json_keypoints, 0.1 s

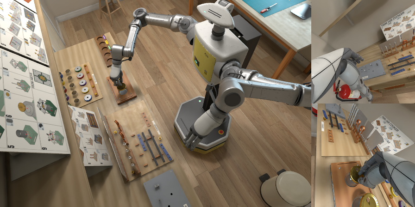R 621 -240 952, 0 0 -100, 70 72 0, 6, tips 17 38 134, 26 60 136, 6 62 135, -11 47 60. L 425 440 1286, 0 -1 -100, -97 -26 0, 104, tips 9 10 133, 25 -112 135, 6 -113 136, -11 -113 131. Base. Camera 652 682 2061, -14 -50 -85, -91 40 -8
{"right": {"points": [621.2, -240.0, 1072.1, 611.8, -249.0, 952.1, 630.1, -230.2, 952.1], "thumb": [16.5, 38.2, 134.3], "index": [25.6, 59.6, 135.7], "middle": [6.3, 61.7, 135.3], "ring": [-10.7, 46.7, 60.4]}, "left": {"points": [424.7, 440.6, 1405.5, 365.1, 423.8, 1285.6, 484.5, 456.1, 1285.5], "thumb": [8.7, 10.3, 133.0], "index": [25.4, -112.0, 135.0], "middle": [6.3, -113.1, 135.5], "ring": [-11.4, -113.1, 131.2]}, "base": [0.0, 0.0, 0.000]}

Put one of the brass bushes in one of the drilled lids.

{"right": {"points": [622.5, -240.7, 1072.3, 615.2, -247.5, 952.3, 629.2, -233.2, 952.3], "thumb": [13.5, 49.4, 131.1], "index": [24.3, 54.1, 133.8], "middle": [6.9, 56.4, 133.2], "ring": [-11.0, 46.1, 60.5]}, "left": {"points": [424.6, 440.7, 1405.5, 365.1, 424.0, 1285.6, 484.3, 456.2, 1285.5], "thumb": [9.2, 9.6, 133.8], "index": [25.3, -111.7, 134.8], "middle": [6.9, -112.4, 134.7], "ring": [-11.4, -113.3, 131.1]}, "base": [-0.1, 0.0, 0.000]}
